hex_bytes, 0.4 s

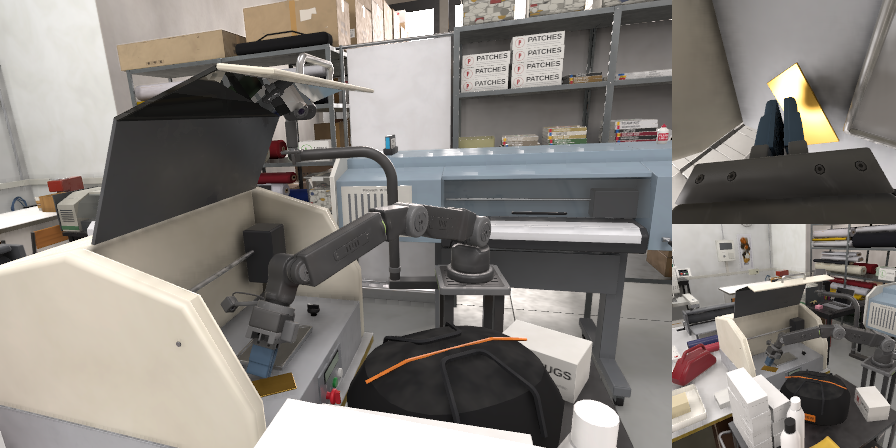R -164 421 634, -29 85 -43, 12 48 87, 6. Camera 461, -2 25 97, 100 6 0

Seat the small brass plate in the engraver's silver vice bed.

82A7AB829648A0C3E652B
